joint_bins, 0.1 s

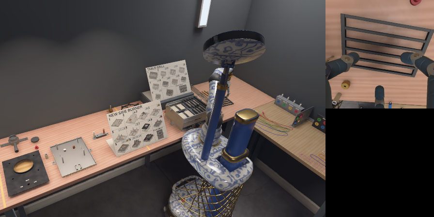R joints 34 60 -49 52 43 84 47, 429 -481 94, 2 5 -100, -47 -88 -5, 77, tips 0 -46 146, 40 24 146, -40 23 147. Torso joints 511. Base. Camera -816 1087 1202, 66 -49 -57, -55 -83 8

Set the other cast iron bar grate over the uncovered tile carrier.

126 128 123 132 133 127 151 139 128 128 128 128 128 128 128 128 128 128 128 128 128
